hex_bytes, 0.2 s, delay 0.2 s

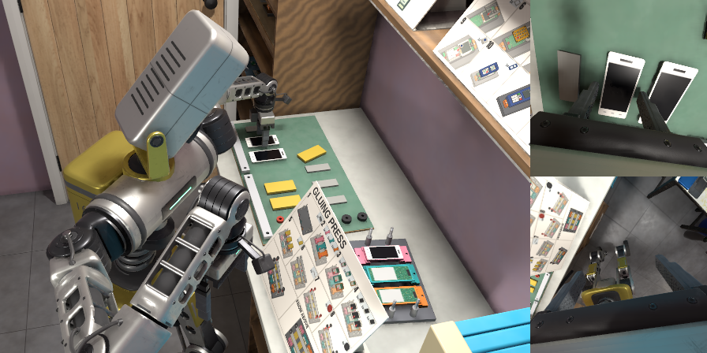R -30 792 606, 0 100 0, -48 0 -88, 110. L 52 1176 1540, 0 100 0, 24 0 -97, 61. Base. Camera 1211, 3 66 75, 100 -5 0

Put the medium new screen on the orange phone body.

8008008008008008000008008008008008007F271D800800800
